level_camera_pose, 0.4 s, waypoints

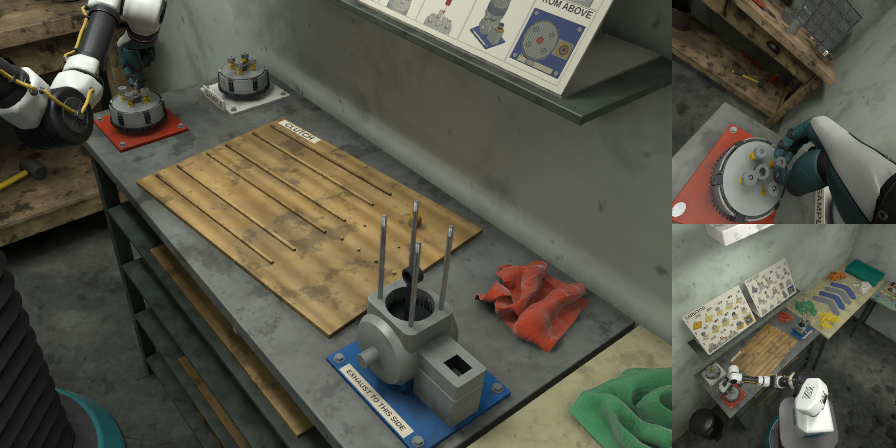R -430 661 1355, 0 100 0, -53 0 85, 9, tips 14 34 123, 24 58 125, 6 59 124, -10 41 64, -21 40 57. Base. Camera 759, 0 61 79, 100 0 0
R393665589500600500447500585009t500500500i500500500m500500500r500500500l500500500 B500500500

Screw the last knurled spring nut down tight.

R392665589500600500530500595000t504516495i498490497m499493497r500500495l501501498
